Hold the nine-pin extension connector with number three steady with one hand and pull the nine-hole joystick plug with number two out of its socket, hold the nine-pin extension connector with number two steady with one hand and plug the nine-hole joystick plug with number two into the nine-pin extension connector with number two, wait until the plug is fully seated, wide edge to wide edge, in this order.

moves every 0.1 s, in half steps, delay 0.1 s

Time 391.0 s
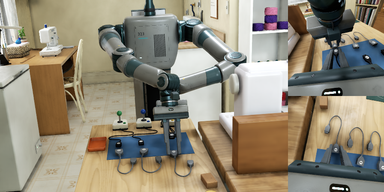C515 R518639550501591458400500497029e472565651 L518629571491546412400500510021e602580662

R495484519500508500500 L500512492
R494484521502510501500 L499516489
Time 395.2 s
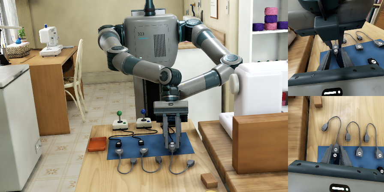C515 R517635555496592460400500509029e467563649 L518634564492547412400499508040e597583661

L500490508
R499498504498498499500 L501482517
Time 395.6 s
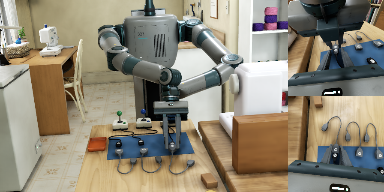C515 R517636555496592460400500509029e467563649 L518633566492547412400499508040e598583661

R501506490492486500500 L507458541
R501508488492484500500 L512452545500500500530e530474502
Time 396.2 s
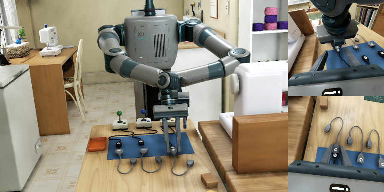C515 R518638552501589454400500497029e464565649 L522621577492547412400499508070e606576662

L518458530
R497494503 L511472520
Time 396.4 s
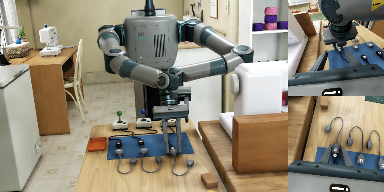C515 R518638552501589454400500496047e463566649 L525616580492547412400499508070e610573663

R498484506 L506486510
R498470508
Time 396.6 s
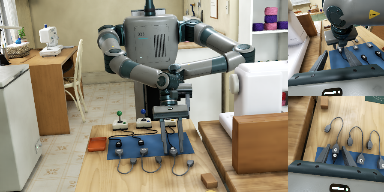C515 R518638552502589454400500496048e463566649 L526614582492547412400499508070e612572663

R497452512
R496438515500500500522e481476495
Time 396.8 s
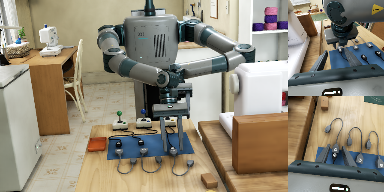C515 R518636552502589454400500496048e462565649 L526614582492547412400499508070e612572663

R489418516e473468494
R482406518
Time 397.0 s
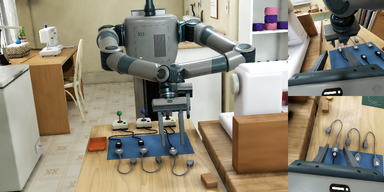C515 R518630554502589454400500496070e460562648 L526614582492547412400499508070e612572664

R479404515
R479416515
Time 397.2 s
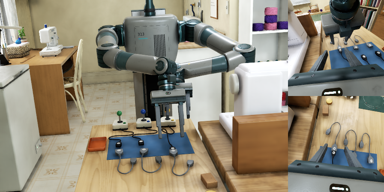C515 R516622555502588453400500496070e456559647 L526614582492547412400499508070e612572663

R485446510
hold
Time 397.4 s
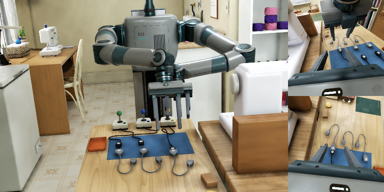C515 R514615556501589453400500496070e452555647 L526614582492547412400499508070e612572663

R497492503 L499498502
hold
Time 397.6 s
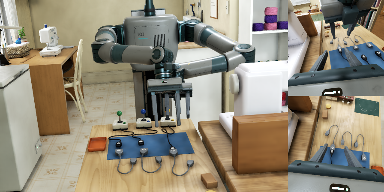C515 R514613556502589454400500496070e451553646 L526614582492547412400499508070e612572663

hold
hold
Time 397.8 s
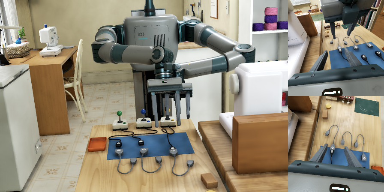C515 R514613556502589454400500496070e451553646 L526614582492547412400499508070e612572663

hold
hold
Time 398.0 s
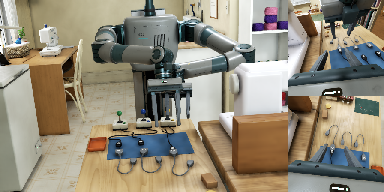C515 R514613556502589454400500496070e451553646 L526614582492547412400499508070e612572663

hold
hold
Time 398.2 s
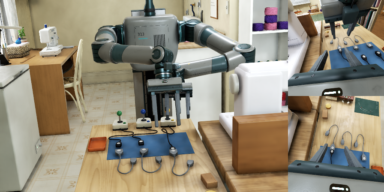C515 R514613556501589454400500496070e451553646 L526614582492547412400499508070e612572663

hold
hold
